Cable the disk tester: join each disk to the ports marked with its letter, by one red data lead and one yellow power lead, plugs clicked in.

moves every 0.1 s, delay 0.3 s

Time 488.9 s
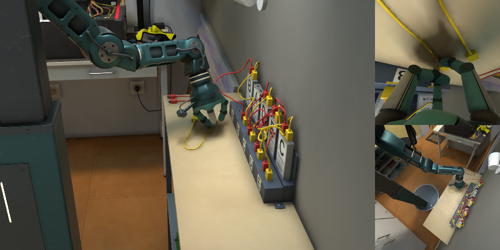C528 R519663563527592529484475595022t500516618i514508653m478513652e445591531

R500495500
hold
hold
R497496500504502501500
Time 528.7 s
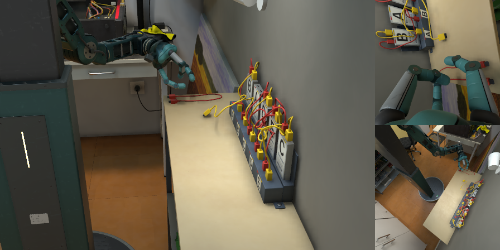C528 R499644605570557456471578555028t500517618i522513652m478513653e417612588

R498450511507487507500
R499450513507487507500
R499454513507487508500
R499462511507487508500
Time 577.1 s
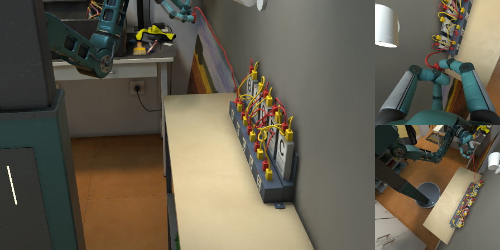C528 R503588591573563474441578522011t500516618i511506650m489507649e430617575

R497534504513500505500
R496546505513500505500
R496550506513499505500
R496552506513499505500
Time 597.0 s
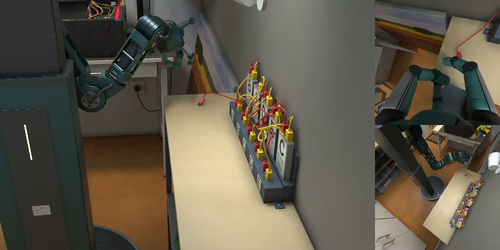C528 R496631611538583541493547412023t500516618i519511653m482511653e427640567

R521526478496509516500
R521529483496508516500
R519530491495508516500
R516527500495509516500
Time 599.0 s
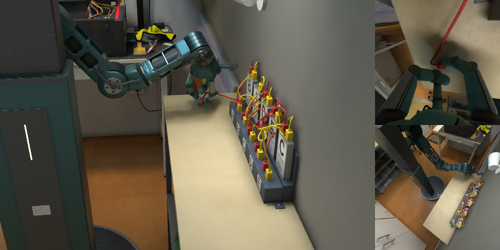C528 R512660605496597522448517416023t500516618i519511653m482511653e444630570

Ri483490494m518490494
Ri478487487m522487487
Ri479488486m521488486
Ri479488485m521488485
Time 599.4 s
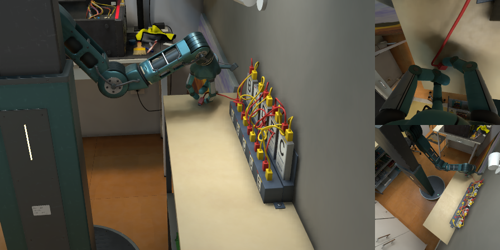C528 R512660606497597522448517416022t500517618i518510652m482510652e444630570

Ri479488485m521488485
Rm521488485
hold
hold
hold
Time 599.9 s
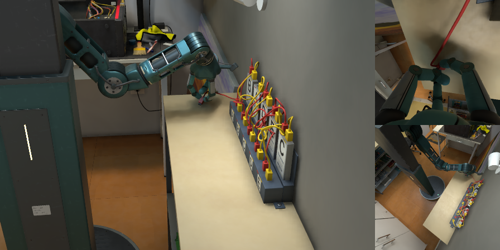C528 R512660606497597522448517417013t500516618i512507650m488507650e444630570

hold
R500496499500501499500
R501490497501502498500
R504481492502506495500
R508474486504510491500
R512470480505513489500
R514470476506514488500
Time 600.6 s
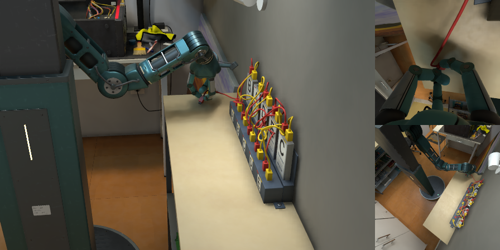C528 R513659605498597523447518417013t500516618i512507650m488507650e443630569

R516472474506514488500
R517474473505514488500
R517474472505514488500
R517476471505514487500
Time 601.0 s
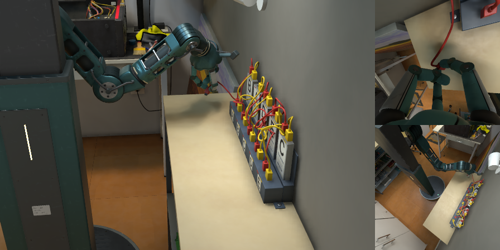C528 R518647598517594528437532429013t500517618i512507650m488507650e441633566

R518477471505514487500
R518478471505514487500
R518478470506514488500
R519480470506514488500
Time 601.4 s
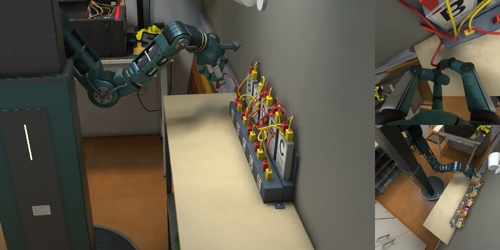C528 R525636586540587529432549446013t500516618i512507650m488507650e438634561

R520481470505514487500
R520483471505514487500
R521486472505514487500
R521489474505515487500
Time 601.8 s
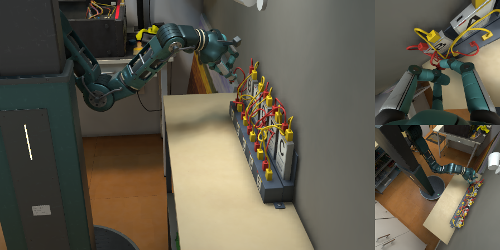C528 R534626573560576526433565465013t500517618i512507650m488507650e436635558

R519496480506515488500
R515501486505513488500
R509505492503509491500
R505505497502505495500
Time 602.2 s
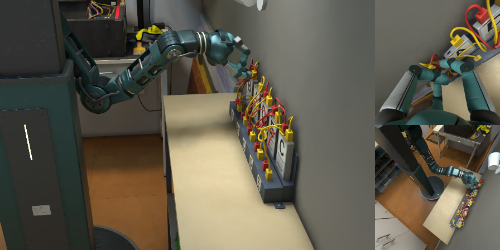C528 R543619561577561517441579483013t500516618i512507650m488507650e435636556

R502504499501503498500
hold
hold
hold
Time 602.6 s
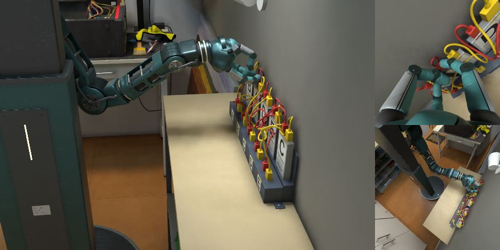C528 R548620556586551508450586495013t500517618i512507650m488507650e432638558

hold
hold
R501499500
hold
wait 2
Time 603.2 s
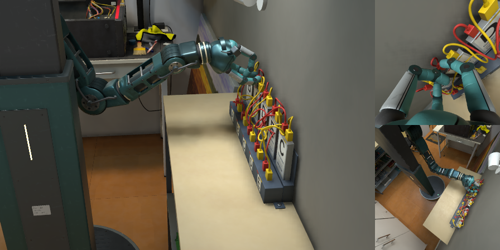C528 R548621556586550507450587496013t500516618i512507650m488507650e431638558

hold
R499502501497500499500
R498504502495500498500
R498505502496500498500
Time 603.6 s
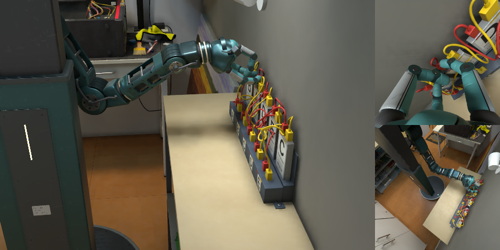C528 R548621556586550507450587496013t500516618i512507650m488507650e431638558

R500504501
R501504501502500500500
R501504501505500501500
R501505500510500502500
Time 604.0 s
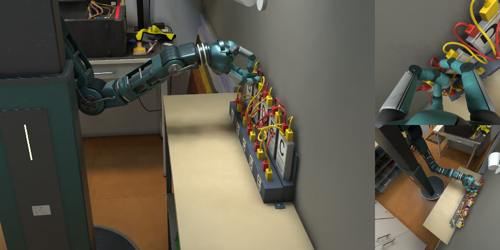C528 R547622557587548505452587491013t500517618i512507650m488507650e430639559

R501506498513500502500
R502507499
R502508500502499501500
R502510501498499501500
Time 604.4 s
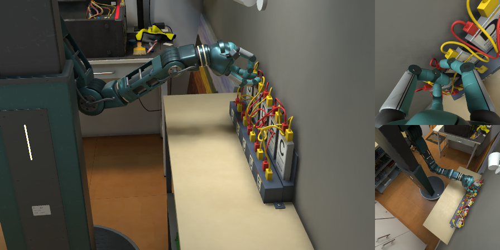C528 R548622556587548509452588500013t500516618i512507650m488507650e430639558

R502512502498500501500
R504513502
R505512502
R504512502
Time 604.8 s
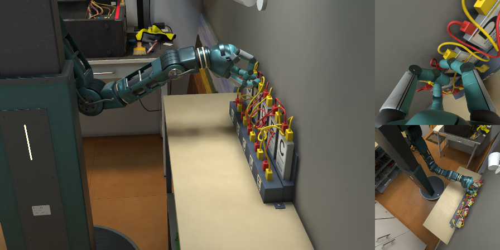C528 R548623556587547511452588502013t500516618i512507650m488507650e430639558

hold
R502513501
R500513501
R500513501
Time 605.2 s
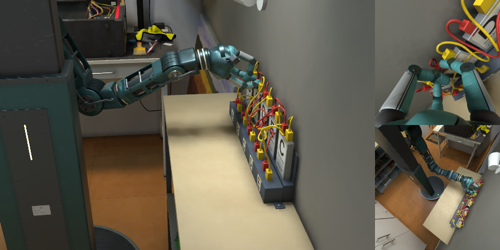C528 R548624556588547510453588502013t500516618i512507649m488507650e430639558

hold
R502513501
R505513502
hold
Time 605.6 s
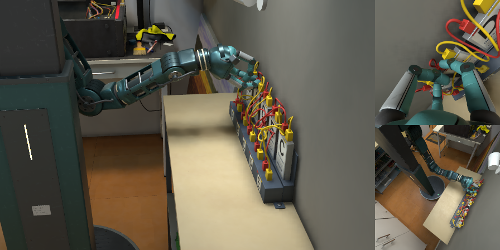C528 R548624556588546511453588502013t500516618i512507649m488507650e429639558

R504514502
R502514501
R500514501
hold
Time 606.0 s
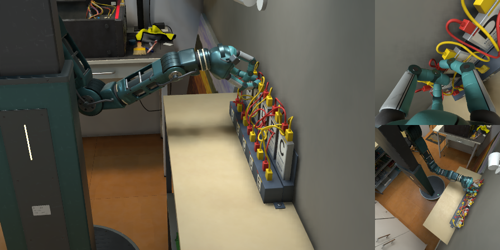C528 R548624556588546510453588502013t500516618i512507649m488507650e430639558

hold
R502514501
R504515502
R505515502
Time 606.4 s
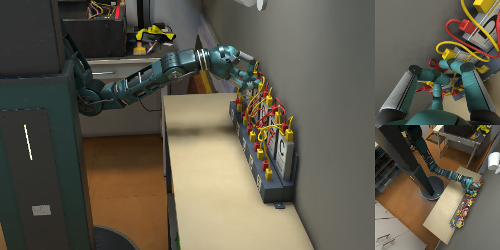C528 R548624556588546510453588502013t500516618i512507649m488507650e429639558

hold
R503515501
R501514501
R501512501
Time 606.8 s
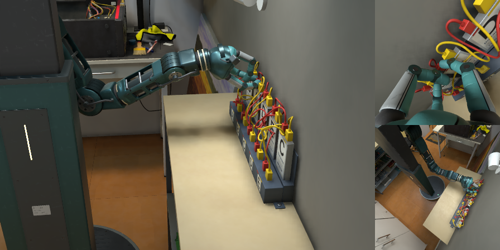C528 R548624556588546510453588502013t500516618i512507649m488507650e429639558

R501509501
R501506501
R501503501
hold
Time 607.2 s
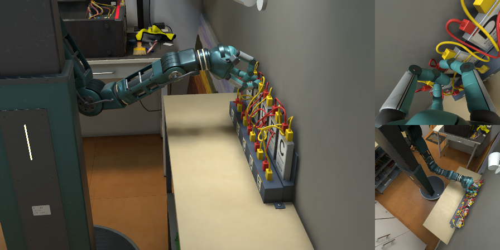C528 R548624556588546510453588502013t500516618i512507649m488507650e429639558

hold
Ri497498497m505497496
Ri510506499m489506498
Ri511506498
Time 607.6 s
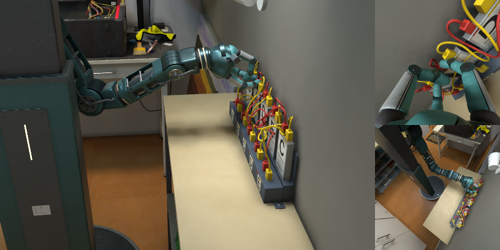C528 R548623556587548511452588502013t500516618i512507649m488507650e430639558

Ri511506498m489506497
Ri512507501m495503501
Ri509505505m500500502
Ri501501505m503498502
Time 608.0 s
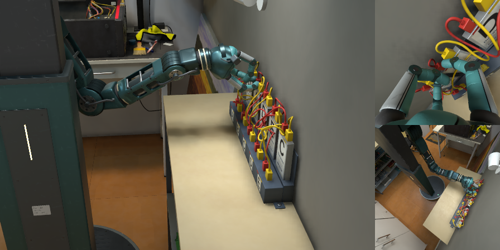C528 R548624556587548511451587502024t500517618i517510646m480512648e430639558

Ri492496503m503498501
Ri489494502
Ri489494501
Ri492495501
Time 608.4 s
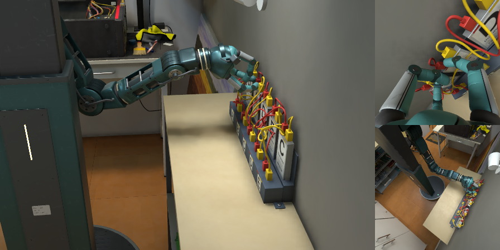C528 R548624557587548511451587502026t500516618i519511648m478512649e429639558

Ri497498500
R501499502i503502498
R497497501i511506498
R489495500i511506498
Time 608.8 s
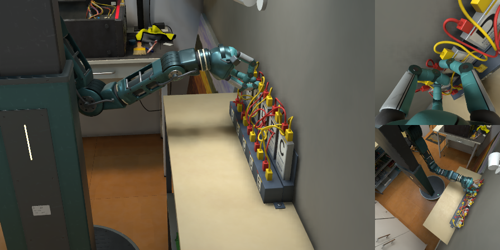C528 R548625556587549510451587502019t500516618i511506651m480512649e429639558

R476494498500500498500i509505498m500500501
R465493496500500497500i500500502m501499502
R457493495500500495500i496497503m501499502
R453493495501500494500i494497503m502499502
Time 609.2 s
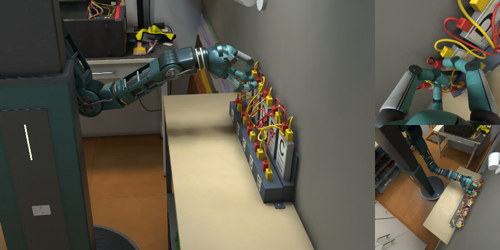C528 R546624556587548511451587502024t500516618i519511649m480512649e428639558

R452495495501500493500
R452497495501500493500i497498501
R454498495501500493500
R457499496501499493500
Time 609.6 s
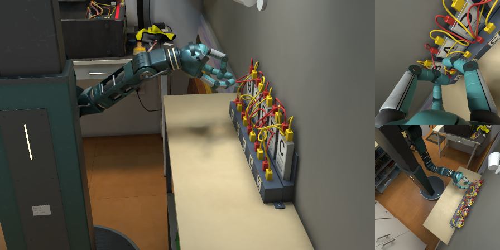C528 R526620554590541511458591503023t500517618i517510652m481511652e413645559

R464500496500499493500
R472500497500500493500
R481499498501500494500
R489499499501500496500
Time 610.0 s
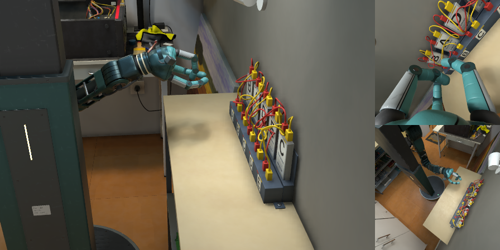C528 R507619553594532512468595503021t500516618i515509652m481511652e393647563

R495499499
R499500500500500499500
hold
hold
